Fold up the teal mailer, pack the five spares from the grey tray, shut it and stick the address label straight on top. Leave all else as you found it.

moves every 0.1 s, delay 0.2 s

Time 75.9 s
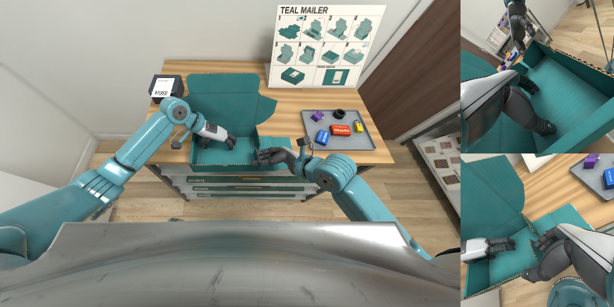C562 R521619309411545508537559572056t515511625i521583625m504583625e597600229 L489632327501600507400501500081t515502624i521407625m504406625e420595273 E500562

R532501514
R551502512e545474499
R556501500
R555502489501502500500
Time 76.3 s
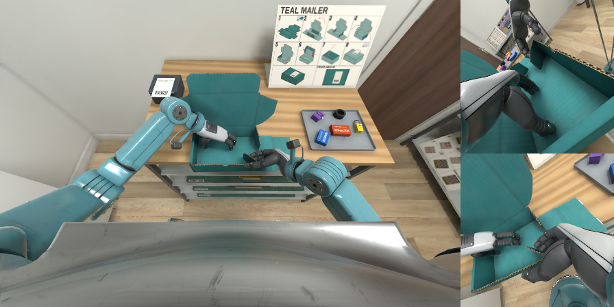C562 R520619308411545509537559572057t515511625i521583625m504583625e596601228 L489632327501600507400501500081t515502624i521406625m504406625e421595273 E500562

R551503482502504500500
R544505472504507500500
R537507467505510500500
R522505477
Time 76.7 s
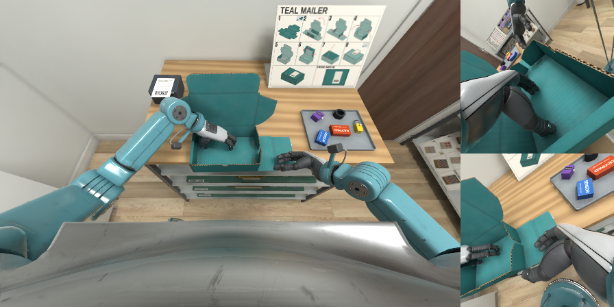C562 R543620304411545512539558572057t515511625i521583625m504583625e614585218 L488632327501600507400501500081t515502624i521407625m504406625e420595273 E500562

R508503492501503500500
hold
hold
R485498519497495500500
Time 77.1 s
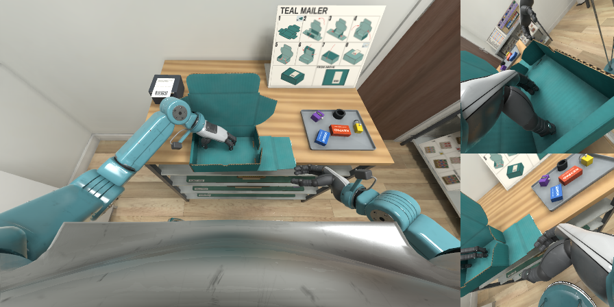C562 R554622295413544522545554571057t515511625i521583625m504583625e616575203 L489633328501600507400501500081t515502624i521407625m504406625e420595273 E500562

R469495535495491500500
R461494535495491499500
R457496524497494500500
R454498515499497500500
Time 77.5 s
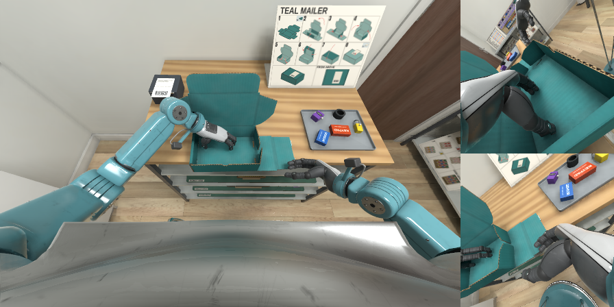C562 R547621302412544515541557572057t515511625i521583625m504583625e616582214 L489633328501600507400501500081t515502624i521407625m504406625e420595273 E500562

R452499510
R452499503
R455500496
R465500488
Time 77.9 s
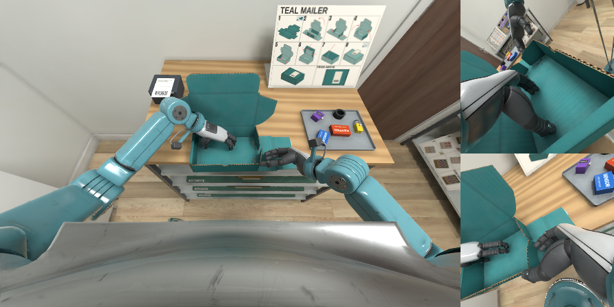C562 R527620309411545509537558572057t515511625i521583625m504583625e603596228 L489632327501600507400501500081t515502624i521407625m504406625e420595273 E500562

R476501484
R488501489
R496501497
hold
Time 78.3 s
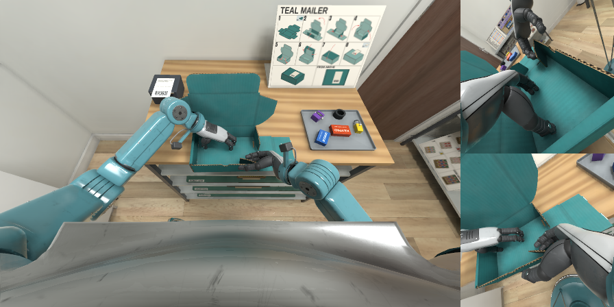C562 R512619304411545509537558572057t515511625i521583625m504583625e590603227 L489632327501600507400501500081t515502624i521407625m504406625e420595273 E500562

R503501503m500499500
R515500512e516494510
R530500521e527489515
R540501516
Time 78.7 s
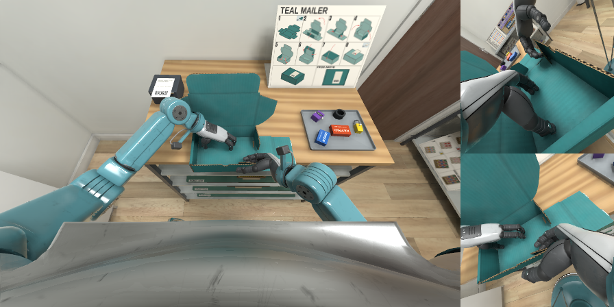C562 R511620304411545509537558572057t515511625i521583625m504583625e589604226 L489632327501600507400501500081t515502624i521407625m504406625e420595273 E500562

R544500505
R546501497
R545502493
R542503486501502500500
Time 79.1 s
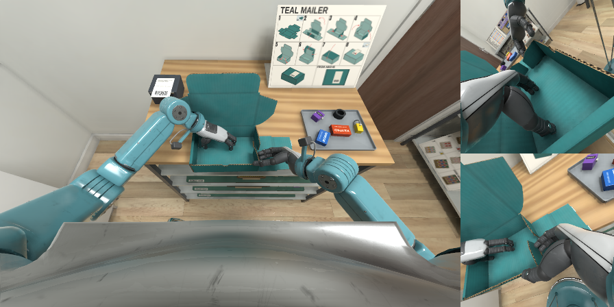C562 R527619309411545509537558572056t515511625i521583625m504583625e603596228 L489632327501600507400501500081t515502624i521407625m504406625e420595273 E500562

R538504479502505500500
R534505473504508500500
R529506472504509500500
R517505482503506500500
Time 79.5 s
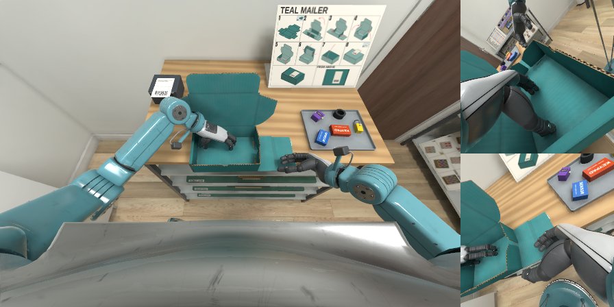C562 R545620303411545513539557572056t515511625i521583625m504583625e616582216 L488632327501600507400501500081t515502624i521407625m504406625e420595273 E500562

R506503494
hold
hold
hold
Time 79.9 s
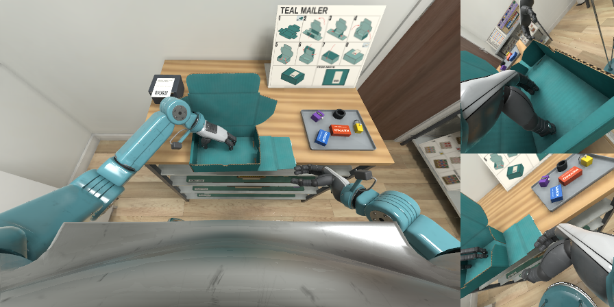C562 R554622295413544522545554571056t515511625i521583625m504583625e616574203 L489632327501600507400501500081t515502624i521407625m504406625e420595273 E500562

Re491507495
Re480515489
Re475519487
Re472520488
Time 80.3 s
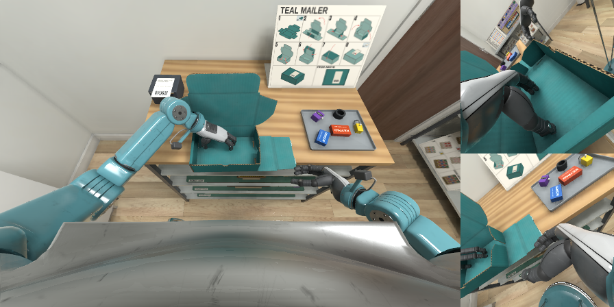C562 R553622295413544522545554571056t515511625i521583625m504583625e615576202 L488632327501600507400501500081t515502624i521407625m504406625e420595273 E500562

Re470520489
Re475515493
hold
hold
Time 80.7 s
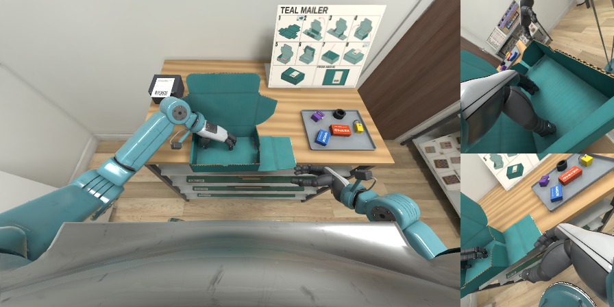C562 R553622295413544522545554571056t515511625i521583625m504583625e603584196 L489632327501600507400501500081t515502624i521407625m504406625e420595273 E500562

hold
R498522497496504499500
R496540496493508498500
R495533509494507498500
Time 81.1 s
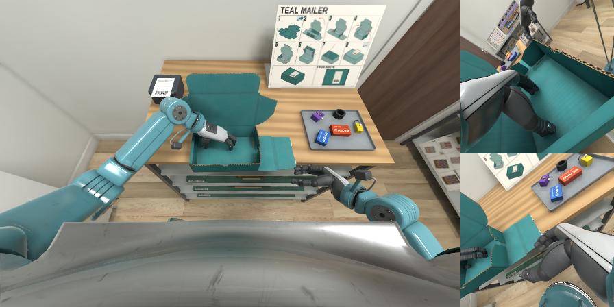C562 R553623295413544523546554570056t515511625i521583625m504583625e600586195 L489632327501600507400501500081t515502624i521407625m504406625e420595273 E500562

R496516523497502498500
R499498522502495500500
R501484513507489502500
R501479506509486503500
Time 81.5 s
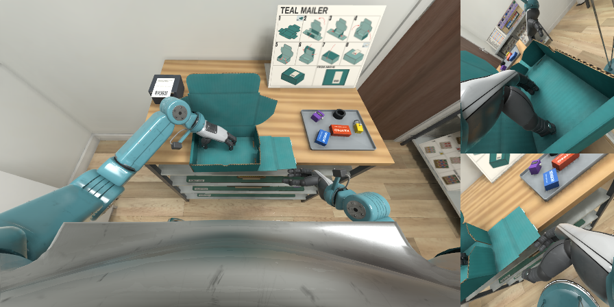C562 R551634300416547525551558564056t515511625i521583625m504583625e592593198 L489632327501600507400501500081t515502624i521407625m504406625e420595273 E500562

R500480503510484502500
R499482502510484502500
R498483502510484503500
R496484502511484503500
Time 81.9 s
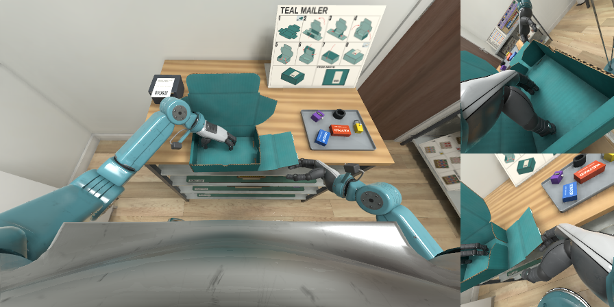C562 R551625301410542512534549580057t515511625i521583625m504583625e605588205 L489632327501600507400501500081t515502624i521407625m504406625e420595273 E500562

R495486502511484503500
R493488502511485504500e507498512
R492489502512485504500e499505509
R490490501514488503500
